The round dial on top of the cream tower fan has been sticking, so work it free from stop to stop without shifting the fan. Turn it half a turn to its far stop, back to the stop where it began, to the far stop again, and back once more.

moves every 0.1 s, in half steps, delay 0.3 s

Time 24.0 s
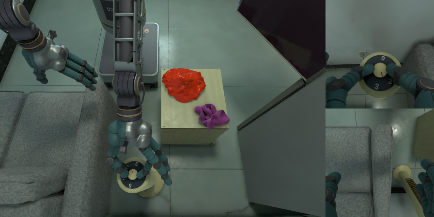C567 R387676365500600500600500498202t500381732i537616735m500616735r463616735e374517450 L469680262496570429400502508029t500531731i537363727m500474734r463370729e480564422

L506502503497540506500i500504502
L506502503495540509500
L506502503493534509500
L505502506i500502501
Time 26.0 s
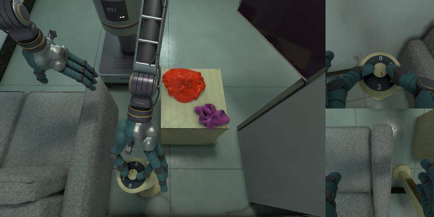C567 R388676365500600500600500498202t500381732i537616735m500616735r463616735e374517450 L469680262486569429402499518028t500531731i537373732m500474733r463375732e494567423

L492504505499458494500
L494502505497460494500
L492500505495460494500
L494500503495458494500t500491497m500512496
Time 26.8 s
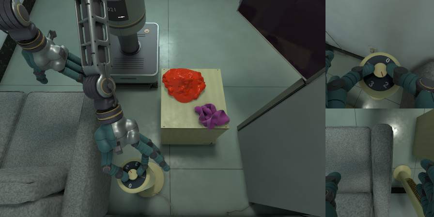C567 R387676365500600500600500498202t500381732i537616735m500616735r463616735e373516450 L469680262526569432407499463028t500531731i537373732m500475733r463375732e445573424

R502496502 L505494506502520500500t500503500m500498500
L509490505504536502500t500506500i500486492m500494500r500485492
L511492505506546503500t500505500i500478487m500493500r500475486
L509496505508550503500t500503500i500473483r500469481
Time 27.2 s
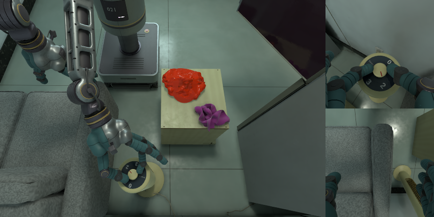C567 R387676365500600500600500498202t500381732i537616735m500616735r463616735e373516450 L469680262537566435413500450033t500533731i537373732m500471734r463375732e438582424

L508494503506548503500i500479485r500477484
L506492501504548504500i500485488r500485488
L506490501505546506500i500491492r500492493e674504490
R500496502 L508490501503546506500i500494495r500495496e675526496
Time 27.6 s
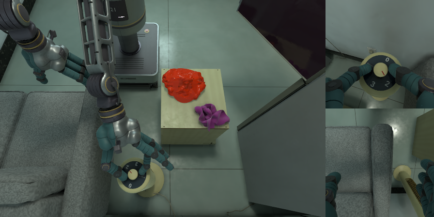C567 R387676365500600500600500498202t500381732i537616735m500616735r463616735e374516450 L470680263518569430403502478045t500538731i537353720m500465734r463353720e452567424

L506490501501548506500r500497498e673550500
R498496502 L510492501497548506500e663572503
L512488499495548509500e644592507
L510490499495546509500
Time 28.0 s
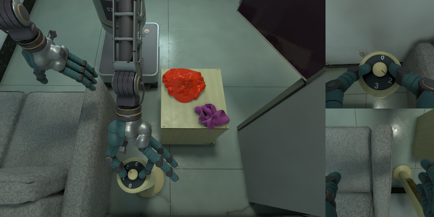C567 R387676365500600500600500498202t500381732i537616735m500616735r463616735e374517450 L469680263495571430401503510046t500538731i537338708m500464734r463337708e480563422

L510490499493540509500
L508492501493532509500
L508494501495520509500r500498498
hold
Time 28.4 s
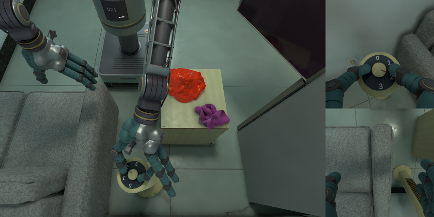C567 R387676365500600500600500498202t500381732i537616735m500616735r463616735e373516450 L469679263472569434409502541046t500538731i537336707m500464734r463337708e505575423

hold
R498498502
L498496504r500497497
L500496504
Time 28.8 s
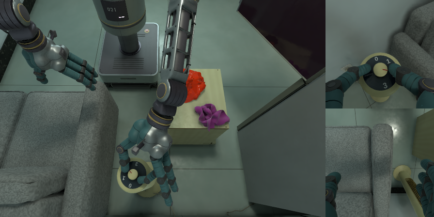C567 R388676365500600500600500499202t500381732i537616735m500616735r463616735e373516450 L470679262459567438417500555046t500538731i537336707m500464734r463338708e513587424

R500496502 Lt500499500m500501500r500498498
L498498502t500496500m500504500
L498502502r500497497
Lt500496501m500504501
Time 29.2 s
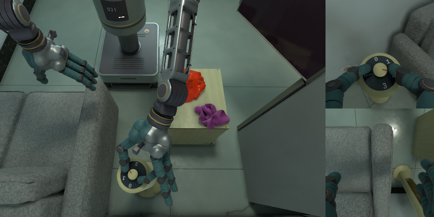C567 R387676365500600500600500498202t500381732i537616735m500616735r463616735e373517450 L470679262459566437416500555046t500538731i537336707m500464734r463338709e513587424

L498496504t500496501m500504501
R498496502 L498494504t500496500m500504500
Lt500495500m500505500
Lt500499500m500506500
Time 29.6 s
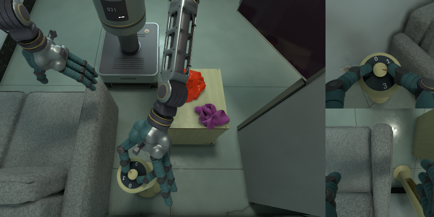C567 R388676365500600500600500498202t500381732i537616735m500616735r463616735e374516450 L470680262459566437416500555039t500535732i537336707m500468734r463340710e513588424

L498496502500498500500t500499500m500501500
L496498504502486498500t500493498i500503502m500509497r500498498
L492502505506472497500t500486495i500508506m500518493r500502502
L490500505506464495500t500481493i500510508m500526489r500507506
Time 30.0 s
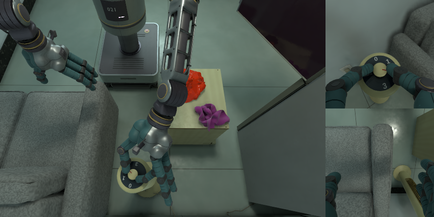C567 R387676365500600500600500498202t500381732i537616735m500616735r463616735e373516450 L470679262459566437416500555032t500532732i537336707m500472735r463340710e513588424

L490502505508462495500i500510508r500510508
R498498500 L490502505508462495500i500510507m500527490r500511508
L490502505506460495500i500510507m500526490r500509507
L492502505506460495500i500511507r500506504
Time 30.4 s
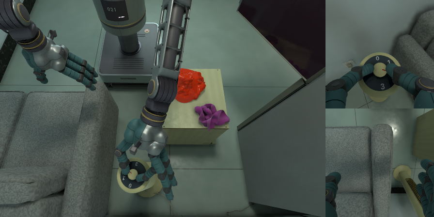C567 R387676365500600500600500498202t500381732i537616735m500616735r463616735e373517450 L469680262470567433409499540029t500530731i537343712m500473734r463343714e509577424

L492504505504460498500i500511507r500506504
L492504505504460496500i500511506
L492504505502460496500i500511506r500505503
R500498502 L492504505502458496500i500511506
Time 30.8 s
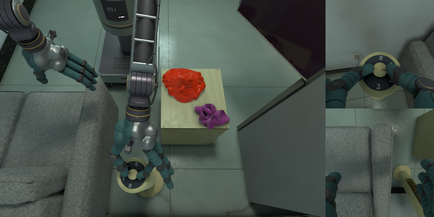C567 R387676365500600500600500498202t500381732i537616735m500616735r463616735e373517449 L469680263489570429401499514028t500530731i537355721m500473734r463355722e487565422

L494504505499458494500t500482494i500510505r500503502
R502496502 L492502503497460494500r500503502
L494500503495460494500t500486495m500520492
R502496502 L494500503493460493500t500495499i500498499m500508498r500501500
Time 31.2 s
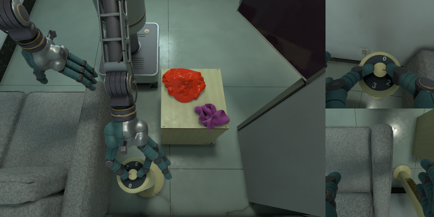C567 R387676365500600500600500498202t500381732i537616735m500616735r463616735e373517450 L469680263508570429401498486028t500530731i537368729m500474734r463361726e459565423

L492498503491462491500t500501500i500496498m500499500r500498499
L492498503493474493500t500501500
L496498502495490494500t500501500m500498500
L504496504500512498500t500502500i500499500m500499500
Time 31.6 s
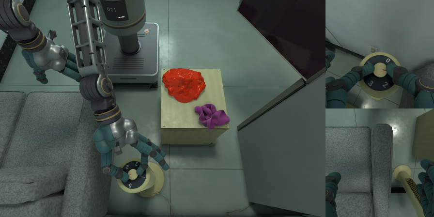C567 R387676365500600500600500498202t500381732i537616735m500616735r463616735e373517450 L469680263528569433409499460029t500531732i537375731m500474734r463364728e437578425

L507492505504528500500t500505500i500495498m500495500r500497498
L509492505506538501500t500507500i500482490m500493500r500492494
L509494505506544503500i500478487m500494500r500481486
L508496503507546505500t500502500i500479486
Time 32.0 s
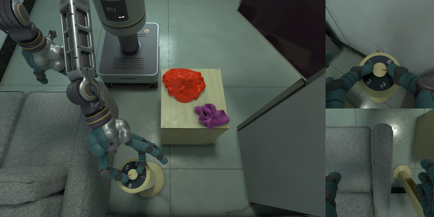C567 R387676365500600500600500498202t500381732i537616735m500616735r463616735e374517450 L469680263536566435412500452034t500533732i537371730m500471734r463361726e432585426

L506492501507546505500i500482487r500487489
L504490502504548504500i500487490r500492492
L506490501502548504500i500492493r500494494e676494488
R498496502 L508490501501548506500i500497497r500496497e674520490
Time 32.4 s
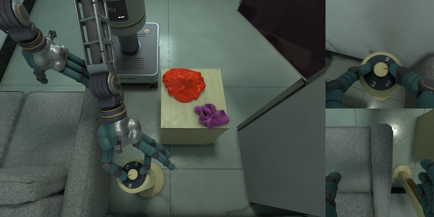C567 R387676365500600500600500498202t500381732i537616735m500616735r463616735e374517450 L470680263516569429402502479046t500539732i537350718m500464734r463345715e448568424

L506490499501548508500e666544495
L508490499499550506500i500494495r500496496e655566500
L508488499495550509500r500494494e637586502
L510490499493544509500i500496496r500494494e611596504
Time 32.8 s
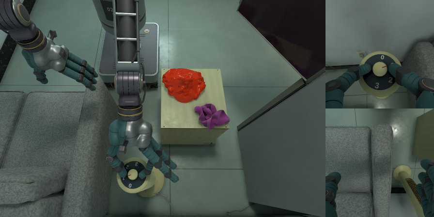C567 R387676365500600500600500498202t500381732i537616735m500616735r463616735e373517450 L469680263494570429401503512046t500538732i537340710m500464734r463344714e477563422

L510488499493536509500r500493494e576596498
L506490499495524509500e540578500
hold
L498494502r500494495
